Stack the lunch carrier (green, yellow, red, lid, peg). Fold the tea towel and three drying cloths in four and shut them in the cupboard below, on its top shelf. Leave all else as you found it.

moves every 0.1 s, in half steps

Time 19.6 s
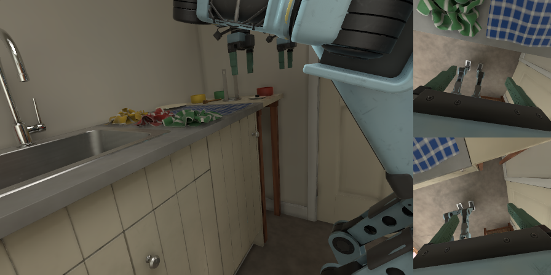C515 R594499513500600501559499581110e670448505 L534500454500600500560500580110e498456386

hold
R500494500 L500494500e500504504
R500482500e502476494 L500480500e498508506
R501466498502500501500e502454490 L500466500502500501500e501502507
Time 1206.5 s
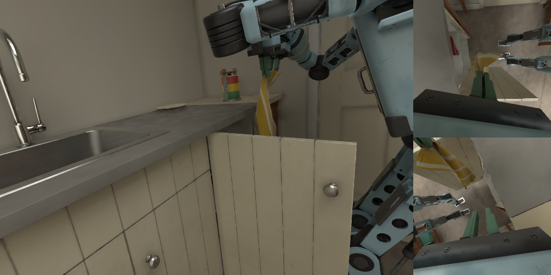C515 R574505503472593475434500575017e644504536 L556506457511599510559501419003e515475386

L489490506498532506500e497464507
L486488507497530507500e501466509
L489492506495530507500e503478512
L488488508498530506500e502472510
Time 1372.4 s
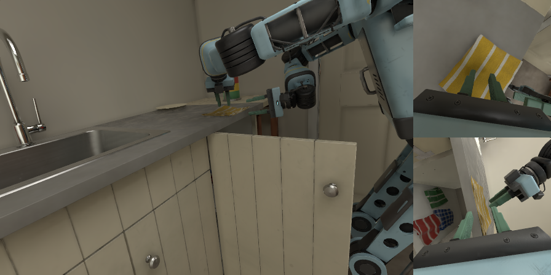C515 R537532472406508532493400504042e607491519 L517531487511588546597500475030e521487385

R483504504505500509500e510524498 L503518503500498500500
R488502503e509516499 L504516502
R490500502e510510502 L501506503
Re507508503 L500504500
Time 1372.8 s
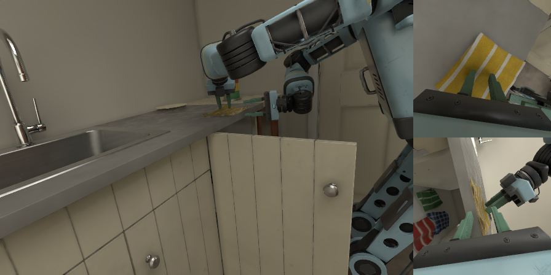C515 R534533472406504533497400501042e609496519 L517534487511588546597500476030e522488386

L500502500
hold
hold
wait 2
R497500501
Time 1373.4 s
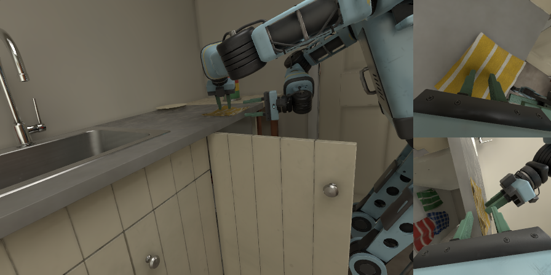C515 R534533472406504533497400501042e609496519 L517534487511588546597500476030e522488386

R495500502 L500502500
R492500503 L499504502
R491500505 L497504501
R492500503
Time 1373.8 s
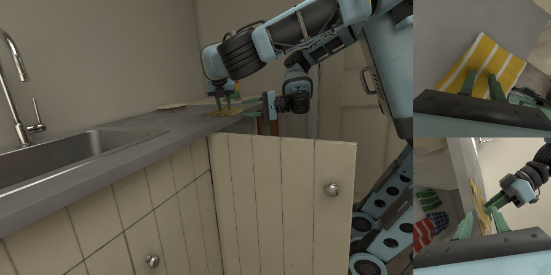C515 R532533473406504533497400501042e609496519 L517535487511588546597500476030e522488386

R495500502 L499502502
hold
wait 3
L501502498
hold
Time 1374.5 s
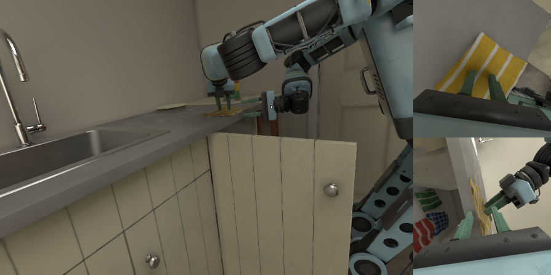C515 R532533473405504532497400501042e609496519 L517535488511588546597500476030e522489386

L500504500
hold
L500504500
hold
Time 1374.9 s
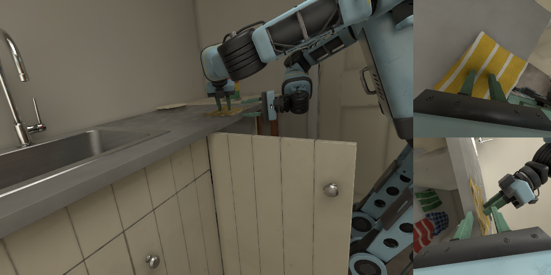C515 R532533473406504533497400501042e609496519 L517536488511588546597500476030e522489386

L500502500
L503502499
L506504496
L509504493
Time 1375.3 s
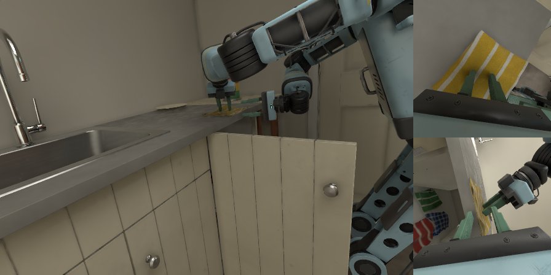C515 R532533473406504533497400501042e609496519 L517536487511588546597500476030e522489385

L510504491
L511504489
L511504489
L512502492
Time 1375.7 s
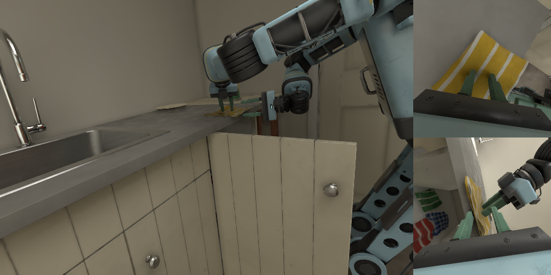C515 R532533473405504532497400501042e609496519 L520536485511588546597500476030e521490383

L512502492
L512504492
L510504491
L510502491
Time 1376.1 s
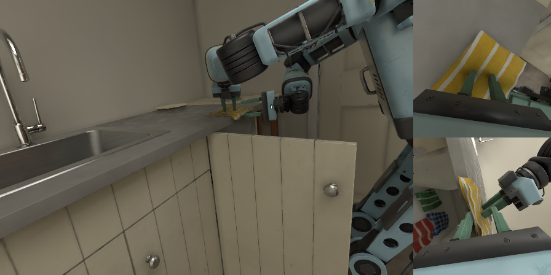C515 R532533473405504532497400501042e609496519 L522536484511588546597500476030e521491381

L513504490
L509504493
hold
hold
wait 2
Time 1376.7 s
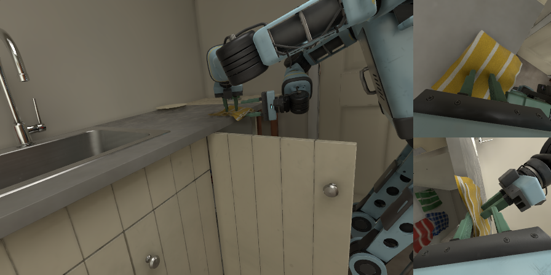C515 R532533473406504533497400501042e609496519 L524536482511588546597500476030e521491380

R500500500500500500492
R500502500500500500483
R500506500
R500508500500500500492
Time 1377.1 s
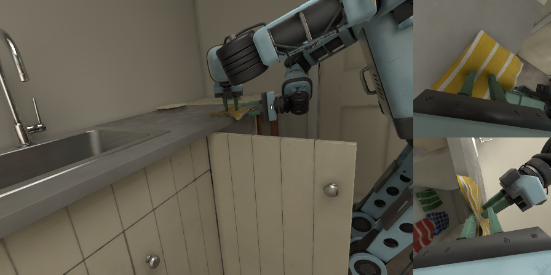C515 R532534473406504533497400501019e609496519 L524536482511588546597500476030e521491380

R500508500
R500508500500500500492
R500508500
R499508502500500500495
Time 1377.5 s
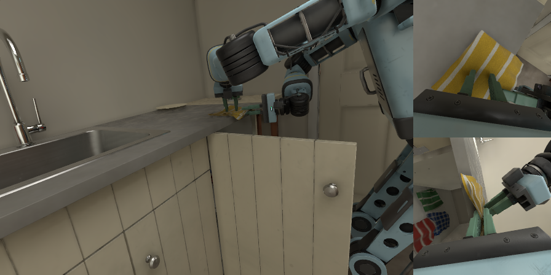C515 R532535473406504533497400501004e609497518 L524536482511588546597500476030e521491380

R499508502
R500508500
hold
hold
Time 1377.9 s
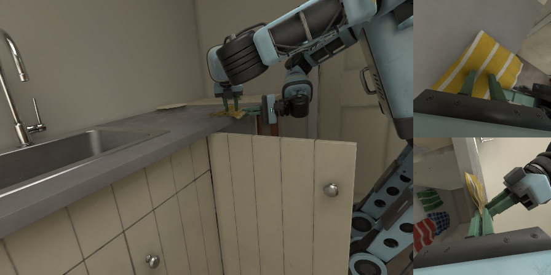C515 R532536473406503533497400501004e609498518 L524536482511588546597500476030e521491380

hold
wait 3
L501498498
L500492496
R500502500 L498476490
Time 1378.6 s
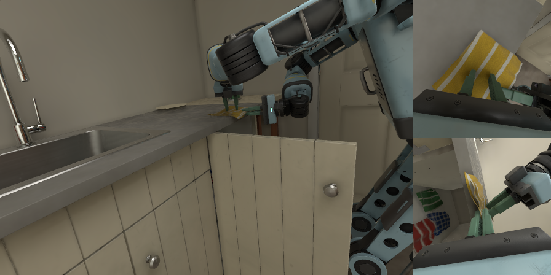C515 R532536473406503533497400501004e609498518 L524535482511588546597500476030e521491380

L495460487
R500498500 L491450481
R503494499499500497500 L492446477498502499500
R507486494500500496500 L491442470
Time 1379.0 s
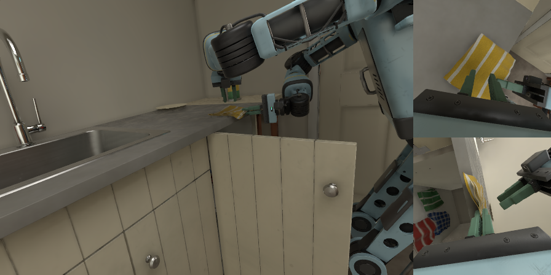C515 R532535473406504533496400502004e609498518 L522524477512588545597500476030e518487376

R510480491499500493500e495482507 L492440464500502500500
R513474490497500492500e494478508 L491442459500504500500
R513472490497500492500 L490442457
R511470489497500492500 L490440457500504500500
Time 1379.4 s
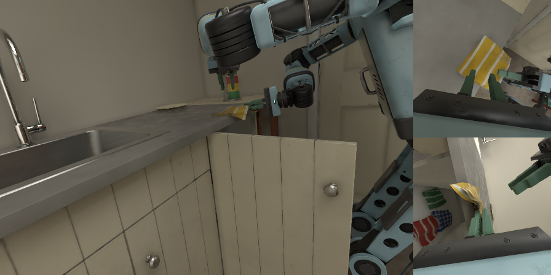C515 R535530471406510532491400503004e609494520 L521513469512588545597500474030e515481369

R514472488497500492500 L490440457500504500500e489466465
R514474488497500492500 L490444457498504499500
R514478487497500492500 L489446454499504497500
R517488486499500493500 L486450451501504498500
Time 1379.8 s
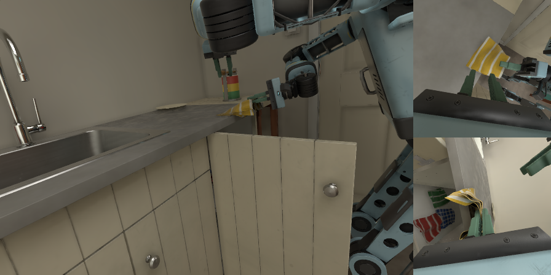C515 R539524468407517532484401506004e609491521 L518498458514588545596499471030e513475361

R518498484499502493500 L484454445500504500500
R520506483498502495500 L483460443
R521508481498502495500e494508489 L483460443500504500500
R521508481498500495500e492506488 L483460443500504500500
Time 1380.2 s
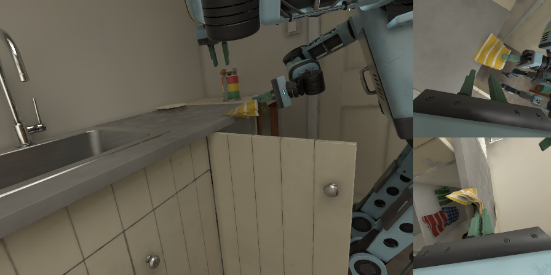C515 R543525464408522532480402507004e608493519 L514489446515588545595500468030e513471352

R521508481498500495500 L481460442500504500500
R519514482498502495500 L481464442
R513518484498502495500 L482464446500504500500
R507532488 L484472450
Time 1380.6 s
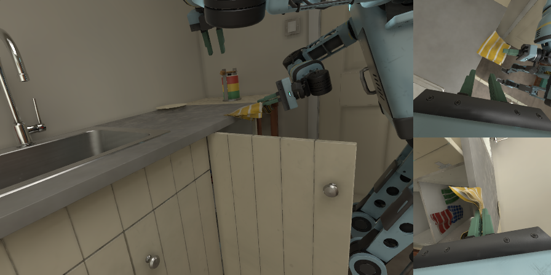C515 R547529461409526533476403509004e607496517 L510481433516588544594500466030e514468342

R501546494 L485478454498502499500
R495554496e501522487 L486480457498502499500
R493558497e502520486 L486482457500502500500
R493560497e504524484 L488484458500502500500
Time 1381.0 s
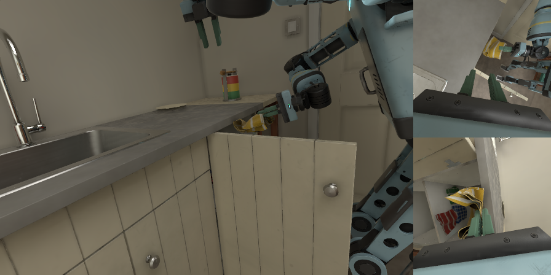C515 R545541460409525533476403509004e607501514 L507477424517588544594500465030e515466335

R492560499e504526484 L487484460500504500500
R492556499 L487486464
R494546498 L490486467
R496532498 L492490477
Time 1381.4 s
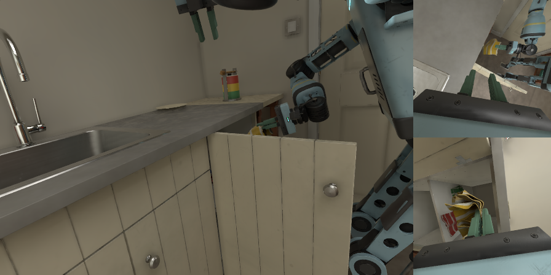C515 R544552459409525533476403509004e608506510 L505474416517588544593500463030e517465330

R498518499 L497496488
L498498495
hold
hold
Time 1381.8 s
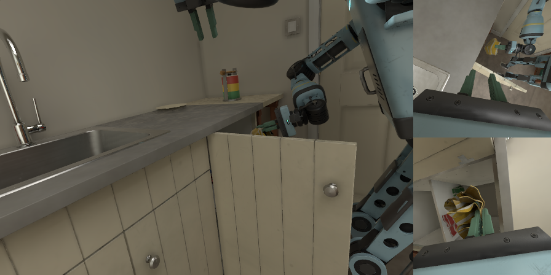C515 R544553459409526533476403509004e609508509 L504473415517588544593500463030e517465329

hold
hold
hold
hold
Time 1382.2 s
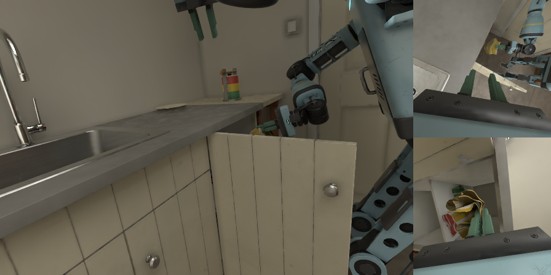C515 R544553459409526533476403509004e609508510 L504473415517588543593500463030e517465329

hold
hold
L500502500
R501508498499500497500e514522504 L499510502498502499500
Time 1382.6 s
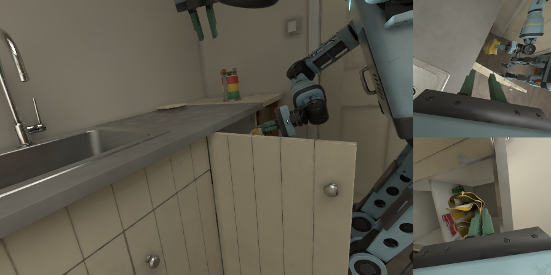C515 R543553459409526533476403509004e609508510 L504473415518588543593500463030e517465329

R502524496e534558508 L499524502e492532509
R503538497e542588509 L499538502499500497500e487558514
R503544499e544600508 L499546502e486570513
R501548498500498500500e547602503 L500548500e486572512
